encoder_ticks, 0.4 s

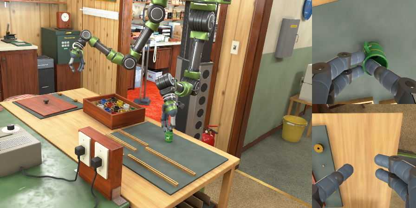R joints 30 19 104 27 -93 143, 555 -434 168, 0 0 -100, -96 -27 0, 30, tips 0 -24 146, 12 23 147, -12 23 147. L joints 24 1 111 -34 -89 -127, 431 445 68, 0 0 -100, 12 99 0, 0, tips 0 9 145, 12 -8 146, -12 -6 147. Torso joints 693. Base. Camera 1301 1477 675, -57 -75 -34, -81 58 9
2387,2267,3235,2359,994,3679,30,0,-24,146,12,23,147,-12,23,147,2324,2056,3310,1667,1040,601,0,0,9,145,12,-8,146,-12,-6,147,693,0,0,2048

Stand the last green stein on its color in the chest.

2387,2268,3235,2359,995,3679,30,0,-24,146,12,23,147,-12,23,147,2324,2060,3321,1667,1028,592,0,0,-2,140,12,0,143,-12,3,142,693,0,0,2048
